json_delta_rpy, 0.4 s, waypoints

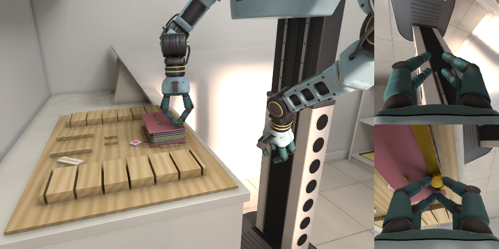R 347 -59 877, 2 8 -100, -89 45 2, 16, tips 20 -15 129, 19 16 130, -19 4 130, -19 -4 130. L 74 86 760, -31 -35 -88, 22 -93 29, 19, tips 19 18 131, 19 -18 131, -19 -18 131, -19 18 131. Base. Camera 666 633 1140, -43 -84 -34, -89 46 -2

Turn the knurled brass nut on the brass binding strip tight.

{"right": {"position": {"x": 3.6, "y": -1.8, "z": 2.0}, "rotation": {"roll": 0.0, "pitch": 0.1, "yaw": -10.2}, "grip": 0.00, "thumb": {"thumb_x": -0.5, "thumb_y": 33.9, "thumb_z": -22.0}, "index": {"index_x": 0.0, "index_y": -47.8, "index_z": -43.5}, "middle": {"middle_x": 0.0, "middle_y": -44.8, "middle_z": -48.6}, "ring": {"ring_x": 0.0, "ring_y": 45.0, "ring_z": -49.7}}, "left": {"position": {"x": -0.4, "y": 0.0, "z": 0.7}, "grip": 0.18, "thumb": {"thumb_x": 0.0, "thumb_y": 0.2, "thumb_z": -0.2}, "index": {"index_x": 0.0, "index_y": -0.3, "index_z": -0.4}, "middle": {"middle_x": 0.0, "middle_y": -0.3, "middle_z": -0.4}, "ring": {"ring_x": 0.0, "ring_y": 0.0, "ring_z": -0.7}}}
